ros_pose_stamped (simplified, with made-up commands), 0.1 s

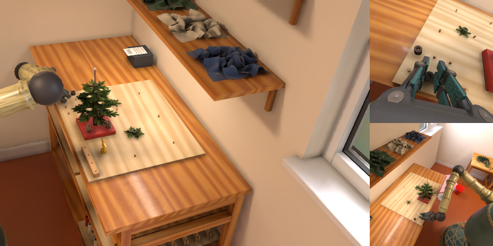R 588 304 867, 66 24 -71, 34 -94 0, 21. Camera 700 -1456 2084, 21 77 -61, 98 -18 12
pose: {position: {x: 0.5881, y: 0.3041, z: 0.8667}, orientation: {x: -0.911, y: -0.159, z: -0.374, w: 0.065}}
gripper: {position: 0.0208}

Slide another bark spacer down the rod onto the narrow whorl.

pose: {position: {x: 0.5931, y: 0.2968, z: 0.9084}, orientation: {x: -0.911, y: -0.158, z: -0.375, w: 0.065}}
gripper: {position: 0.0005}
